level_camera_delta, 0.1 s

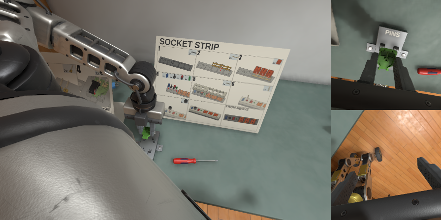R 411 189 -167, 0 100 0, 70 0 -72, 110. L -63 455 259, -3 99 -14, 98 0 -20, 28. Base. Head 46 53. Camera 1329, 0 80 61, 100 0 0

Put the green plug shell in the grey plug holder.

R500500500 L503515480500500500493 B500500500
